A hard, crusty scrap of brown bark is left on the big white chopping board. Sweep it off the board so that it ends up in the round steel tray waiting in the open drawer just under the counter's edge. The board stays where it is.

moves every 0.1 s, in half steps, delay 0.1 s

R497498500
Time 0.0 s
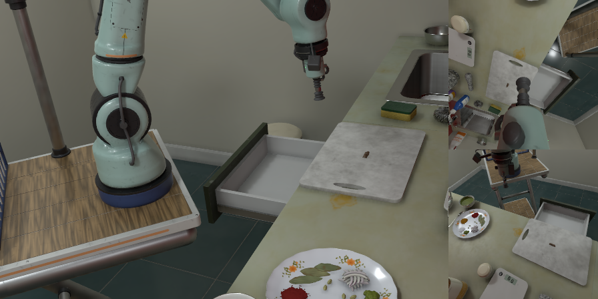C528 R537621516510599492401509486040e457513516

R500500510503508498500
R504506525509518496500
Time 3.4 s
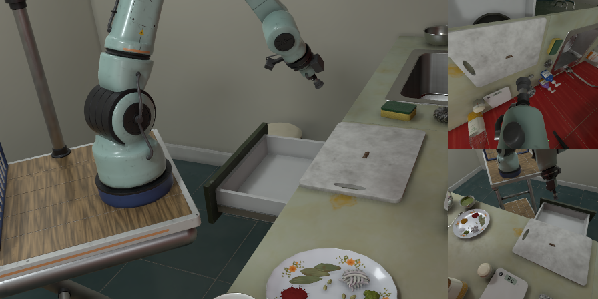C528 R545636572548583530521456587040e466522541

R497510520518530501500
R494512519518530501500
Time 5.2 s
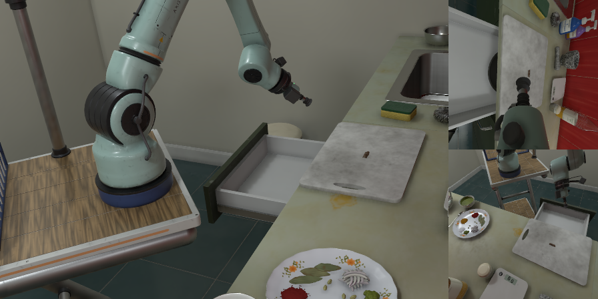C528 R540655588571568516570429491040e480535554

R489528508518528497500
R487530510519528496500
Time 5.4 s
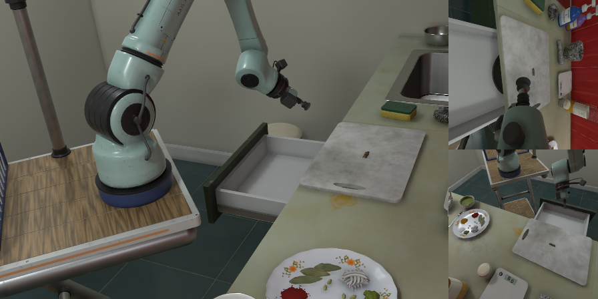C528 R539659589574566512567429478040e482538557

R486532505521528494500
R485534506519528496500
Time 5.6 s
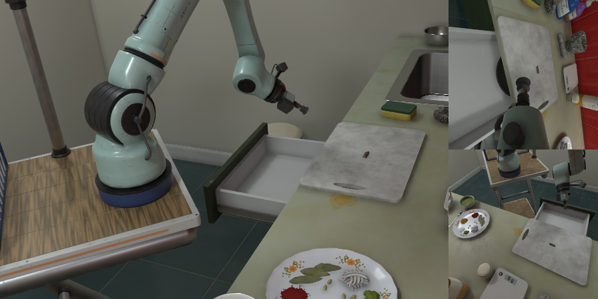C528 R537663590576564509563430465040e484542560

R485536506518528494500
R485536506520526493500
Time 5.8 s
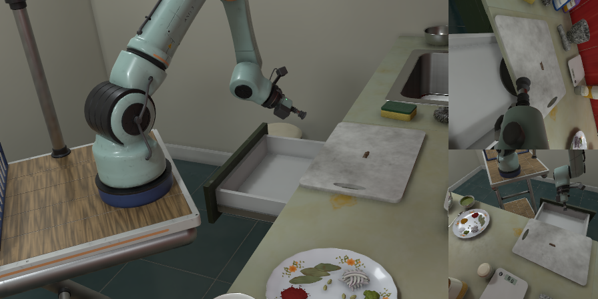C528 R536667591578562505557432454040e486546563

R488530504515522494500
R491522502511516494500
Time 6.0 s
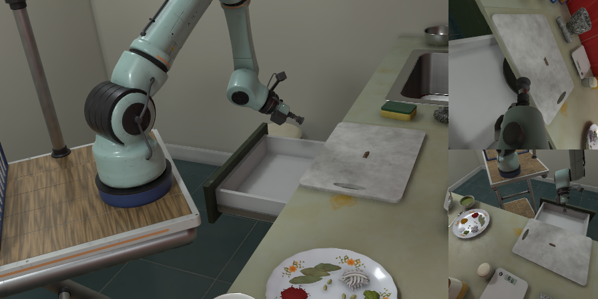C528 R534672592580560501549435442040e489553568

R493512500508510497500
hold
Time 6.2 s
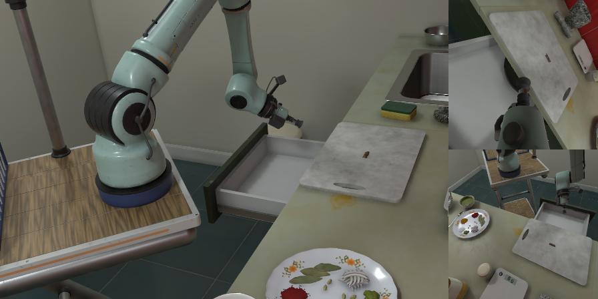C528 R534673592581559500546436439040e489554569

hold
hold
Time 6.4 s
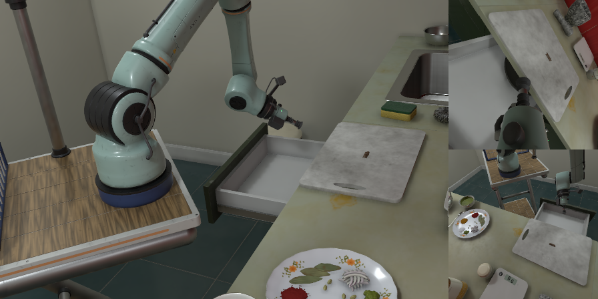C528 R534673592581558499546436438040e489555569

hold
hold
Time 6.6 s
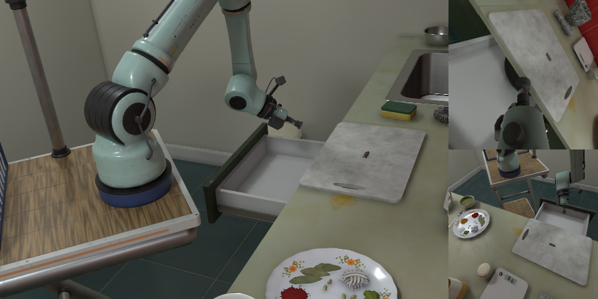C528 R534673592581559499546436438040e489555569

hold
hold
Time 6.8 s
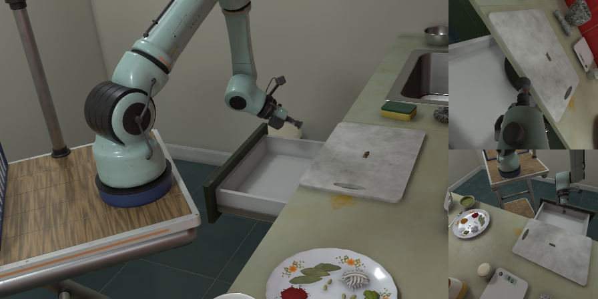C528 R534673592581559499546436438040e489555569

hold
R499496498
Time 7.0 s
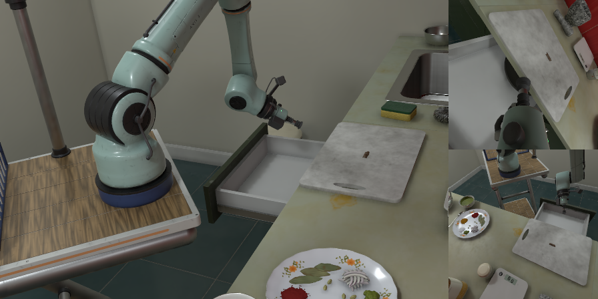C528 R534673592581559499546436438040e489555569

R498494497
hold
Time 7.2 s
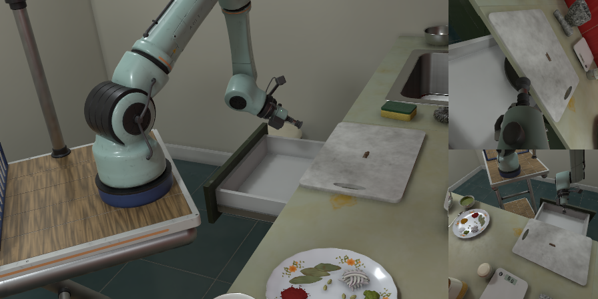C528 R534673592581559499546436438040e489555569

hold
R499502498
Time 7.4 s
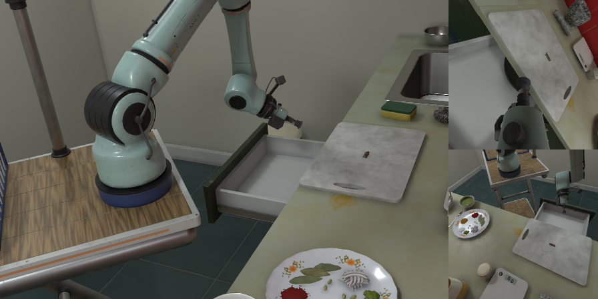C528 R534673592581559499546436438040e489555569

R498516494
R499532488
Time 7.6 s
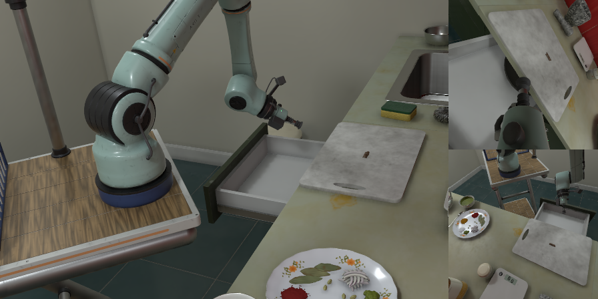C528 R534674592581559499546436438040e489555569

R501552482
R502570476
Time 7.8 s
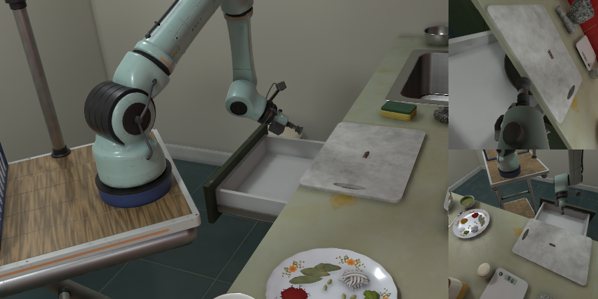C528 R534678590581559499546436438040e491558571

R502580473
R505584474
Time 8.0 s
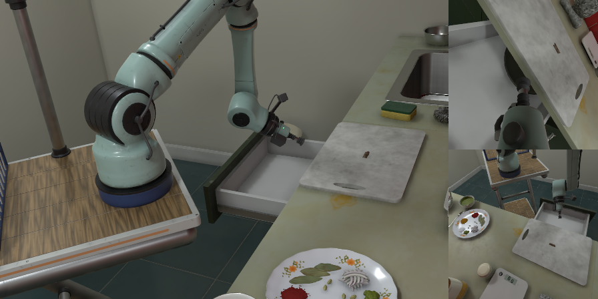C528 R534690587581559499546436438040e496569574

R511584474
R520582477
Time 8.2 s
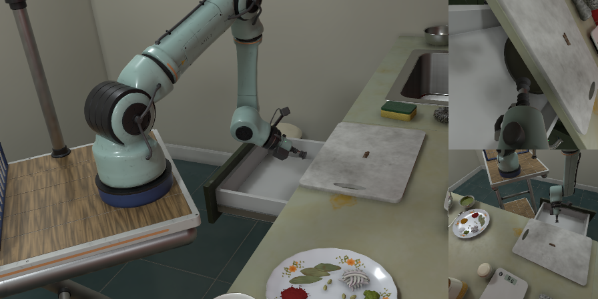C528 R535697585581559499546436438040e498574575

R535572484
R546560488
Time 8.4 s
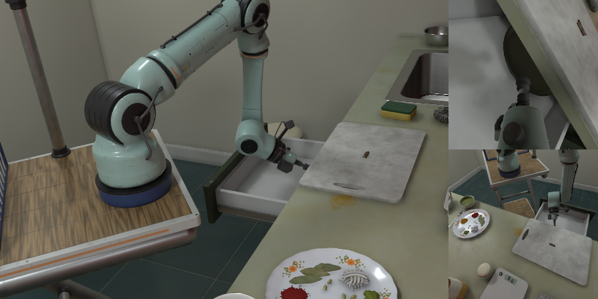C528 R538706582581559499546436438040e501583576

R545546494
R542534499
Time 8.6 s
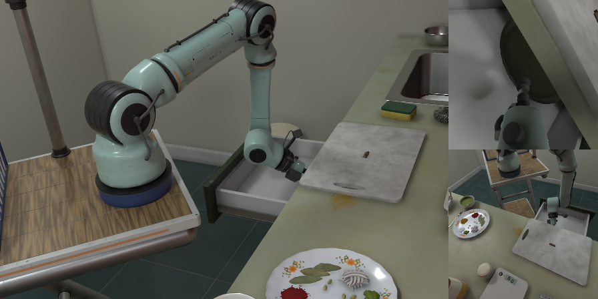C528 R545714582581559499546436438040e506592575

R534524499
R526518498
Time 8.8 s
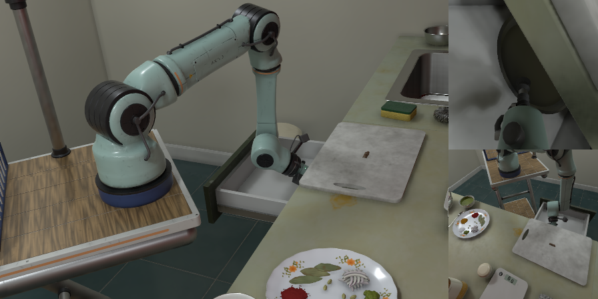C528 R548716582581558499545436438040e506594575

R516512501
R504506505
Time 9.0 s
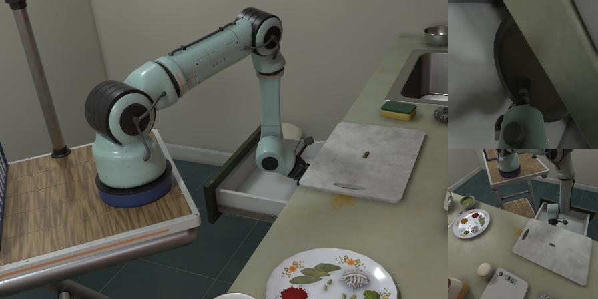C528 R551719581581559499546436438040e508597574

R490502507
R480498510500500503500
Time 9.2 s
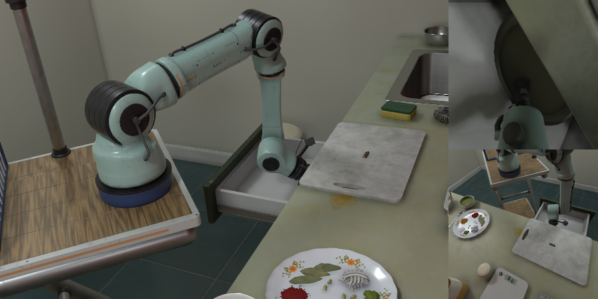C528 R551719582581559499546436438040e508598574

R472498513500500507500
R469498516500500510500
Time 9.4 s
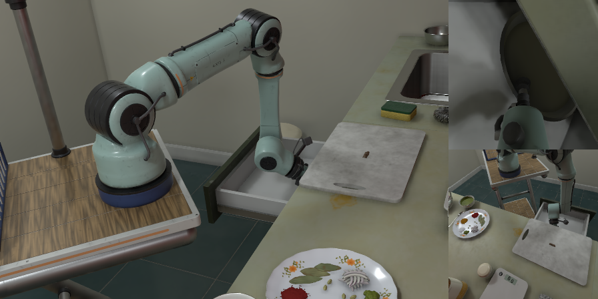C528 R549719583580560499547437438040e507598575

R462498519501500512500
R457498522500500513500
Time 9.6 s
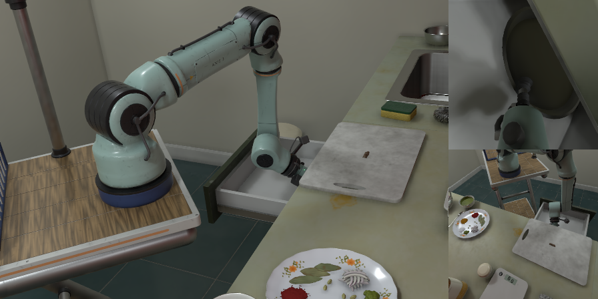C528 R544719586577564499550440438040e506595575

R455500524501498514500
R452500523501500514500
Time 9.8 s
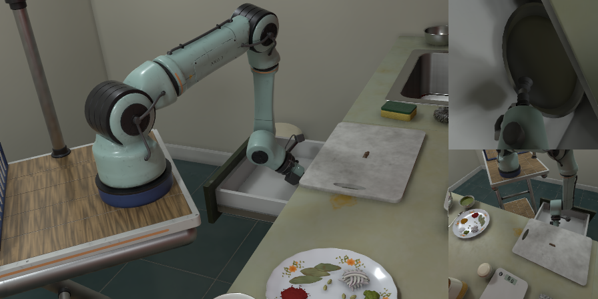C528 R540719588574567499552441438040e506595576

R452500523499500516500
R454500525499500516500
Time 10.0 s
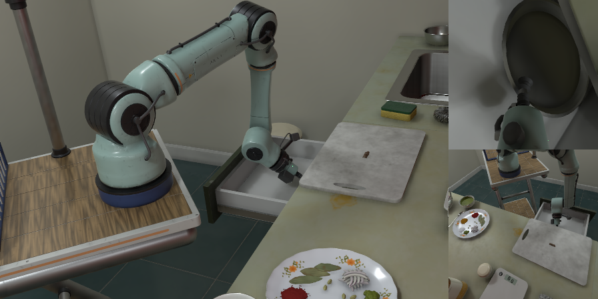C528 R535719591570571500556445438040e505593576

R455498524501500514500
R457498522501500514500
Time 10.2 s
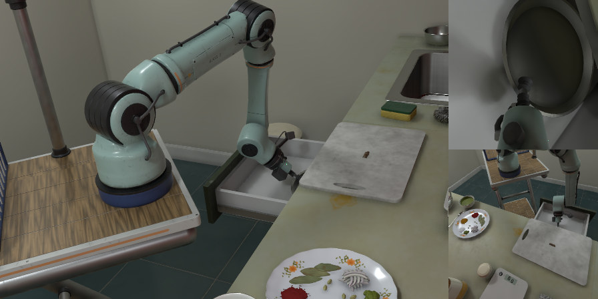C528 R529719594565576500559449438040e503591577

R460500520500498513500
R468496517500498510500
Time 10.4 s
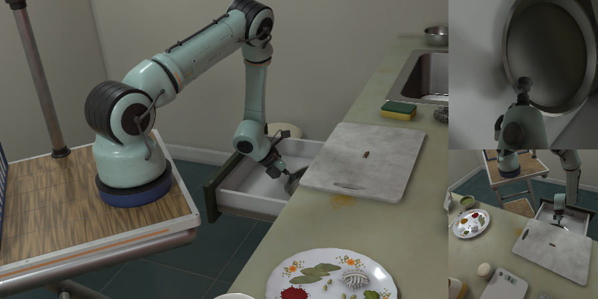C528 R525720596561579500562452439040e503590578

R483480508
R499460498
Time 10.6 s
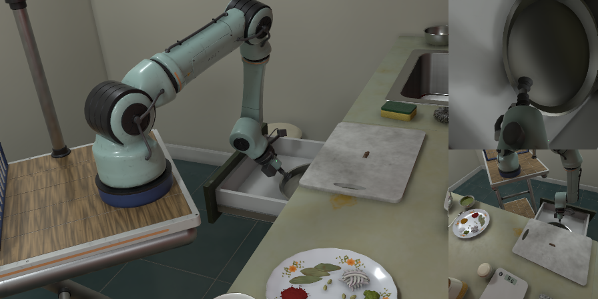C528 R523719598559581500564453439040e503590578

R508436494
R511416494500502500500
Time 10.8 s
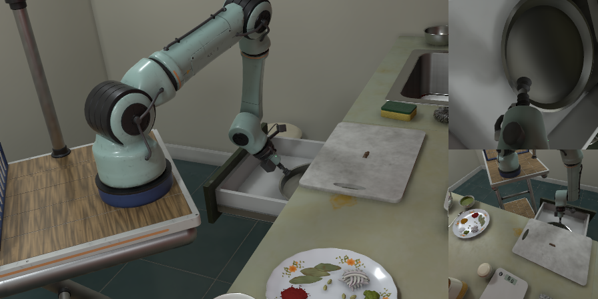C528 R523714597559581500564453439040e502586577

R510406493
R513402490499504498500
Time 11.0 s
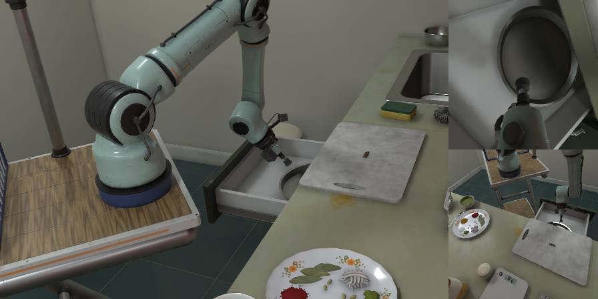C528 R524704597559581500563453438040e501577574

R519400488498508494500
R526404485498510491500
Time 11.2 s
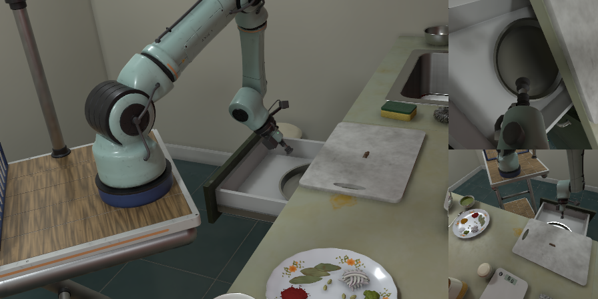C528 R526693596560580498562452437040e499568569

R537410480498514487500
R550418473496516485500
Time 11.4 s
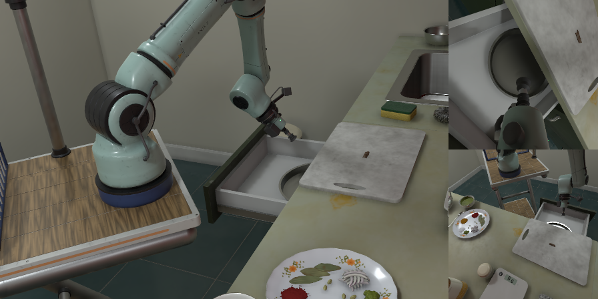C528 R531680593564576494555449434040e496556564

R560430467498518484500
R570442460497520482500
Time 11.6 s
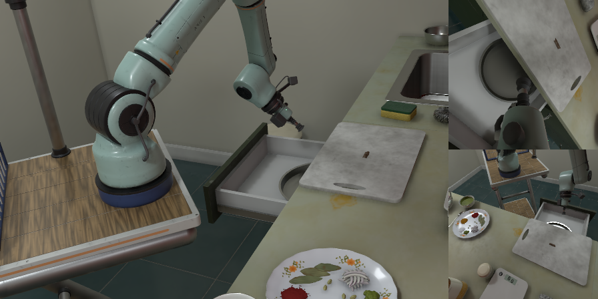C528 R536674591567574490550446432040e495553562

R576458458497520482500
R582472456497518482500
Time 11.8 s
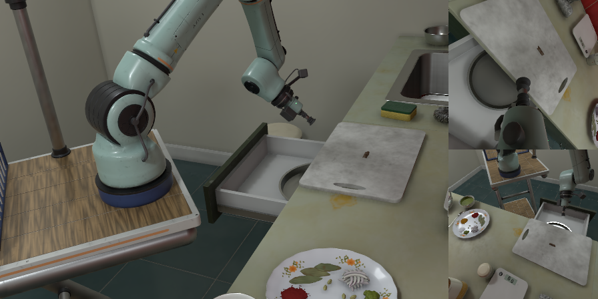C528 R544668586571569484540442429040e495551559

R582484456496516485500
R578492457498514487500
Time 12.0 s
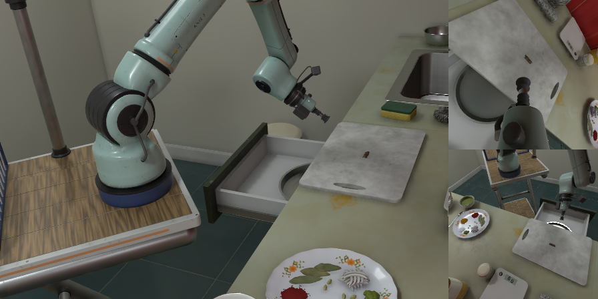C528 R554666581573564478532439428040e497551557

R568496461498510491500
R558496467500506493500
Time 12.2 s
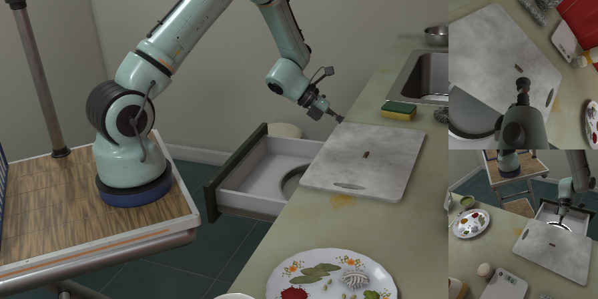C528 R562666577575561474526437427040e499553556

R547498472499504496500
R537498480
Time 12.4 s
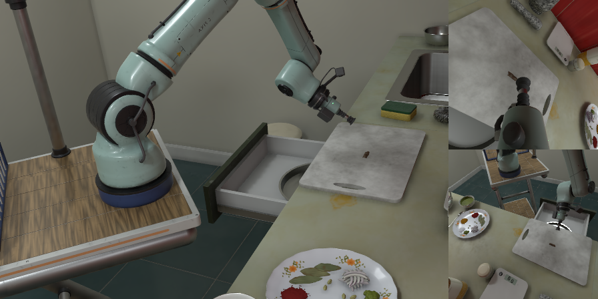C528 R569666573576559472523436426040e502555554

R526498485
R516498491502500499500
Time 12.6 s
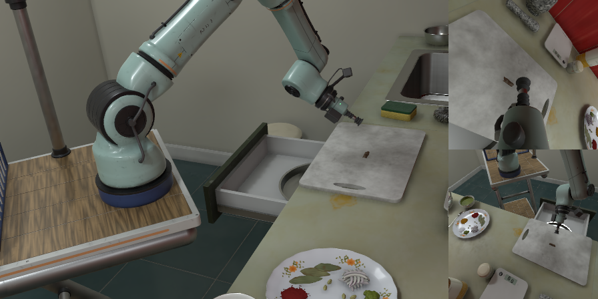C528 R573666571576559472522436426040e503556553

hold
hold
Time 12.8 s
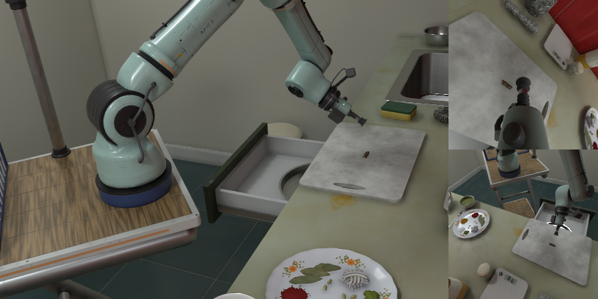C528 R574666571576559472522437426040e504556552

hold
R499496498
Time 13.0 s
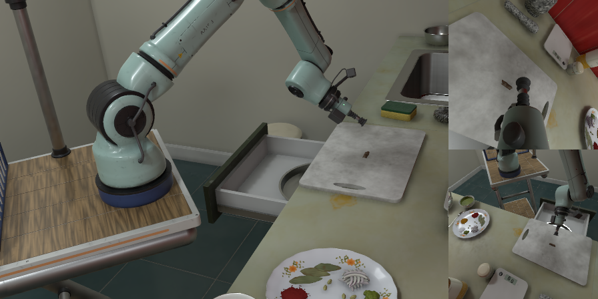C528 R574666571576559472522437426040e504556552

hold
hold
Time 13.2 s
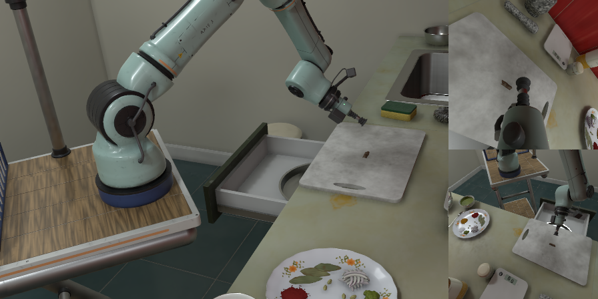C528 R574666570576559472522437426040e504556552

hold
R506512495
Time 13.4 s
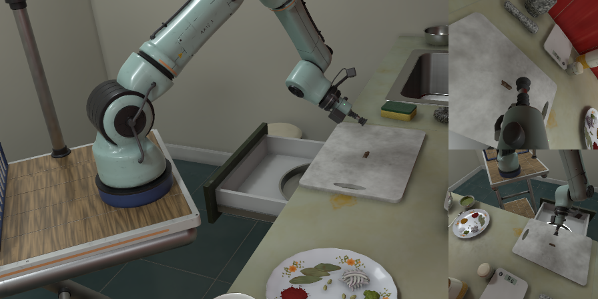C528 R574666570576559472522437426040e504556552

R517526490
R530542483
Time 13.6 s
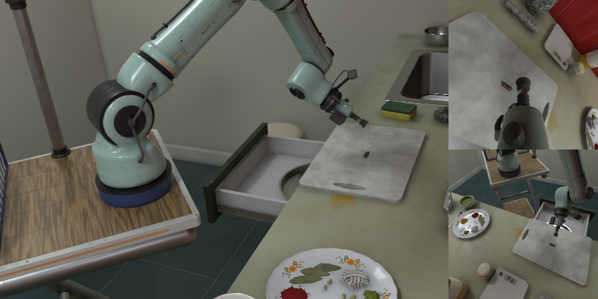C528 R575668570576559472522436426040e505557552

R536554478
R531560482
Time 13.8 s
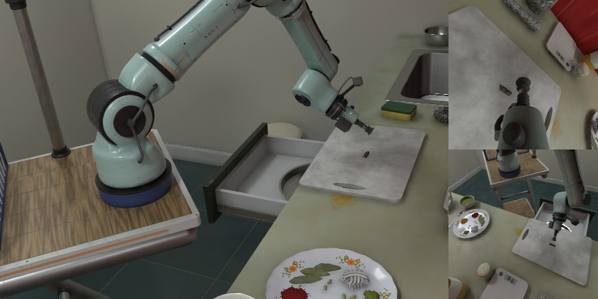C528 R579673568576559472522436426040e508561552

R517558490
R505548496
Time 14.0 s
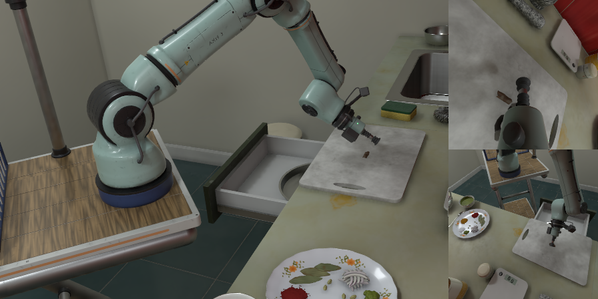C528 R582680566576559472522436426040e511568553

R496534501
R485518506
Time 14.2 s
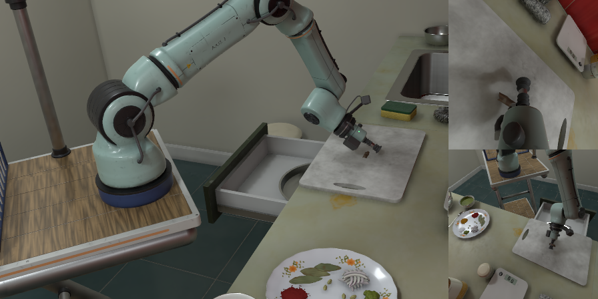C528 R583686566576559472522437426040e513573554

R476508511
R472502513
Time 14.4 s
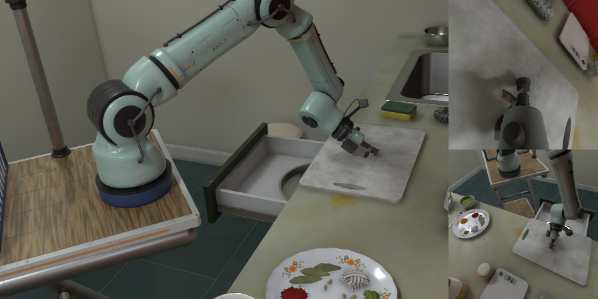C528 R581687567576559472522436426040e513574555

R471498514
R463496518
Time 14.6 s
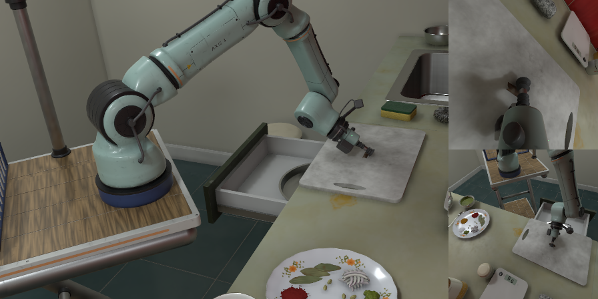C528 R578688568576559472522436426040e513574557

R454498522
R452498523
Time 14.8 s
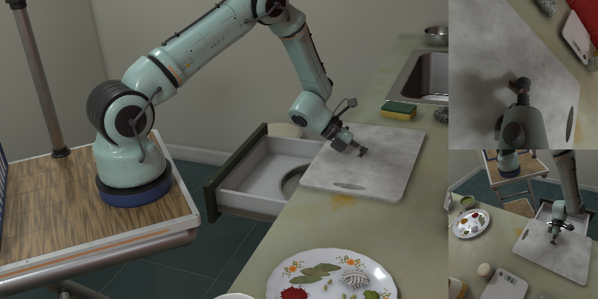C528 R574688571576559472522436426040e511573558

R452498523
R452498523
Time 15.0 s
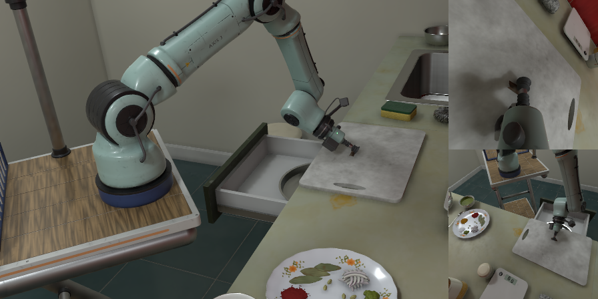C528 R568688573576559472522437426040e509573560

R454498522
R452498523
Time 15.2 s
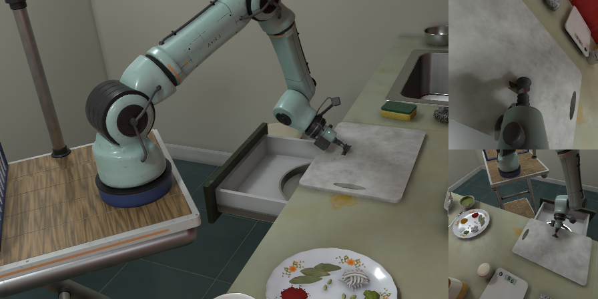C528 R563688576576559472522436426040e507572563

R452498523
R452498523
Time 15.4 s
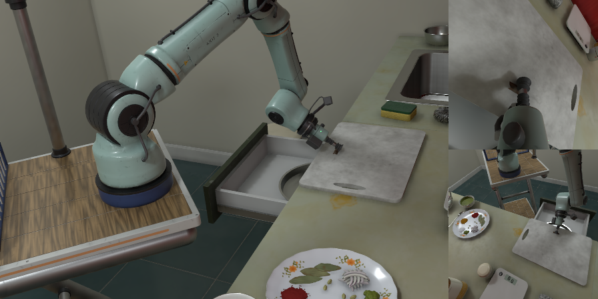C528 R558688579576559472522436426040e505571565

R452498523
R452498523
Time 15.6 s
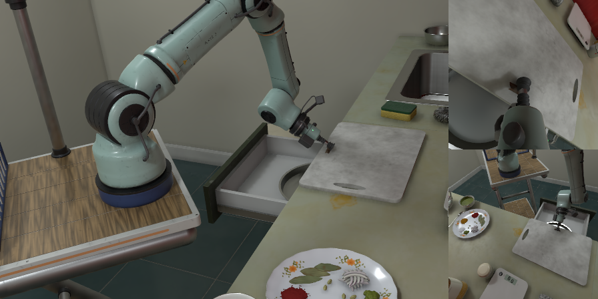C528 R552688582576559472522436426040e502571568

R452498523
R446500525503500508500
